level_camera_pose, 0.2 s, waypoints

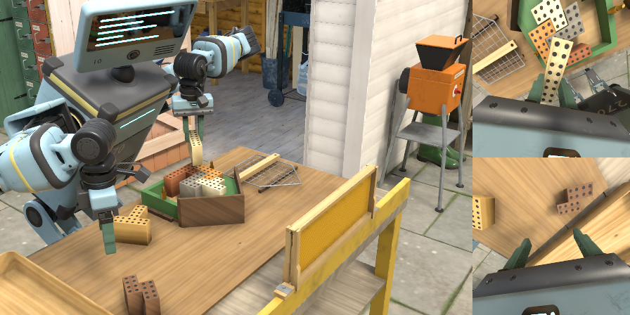R -268 593 903, 0 100 0, 34 0 -94, 83. L -128 586 1396, 0 100 0, -98 0 -19, 28. Base. Camera 754, 0 42 91, 100 1 0
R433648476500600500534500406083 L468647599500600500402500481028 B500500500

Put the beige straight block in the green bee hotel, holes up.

L463647591500600500406500465017
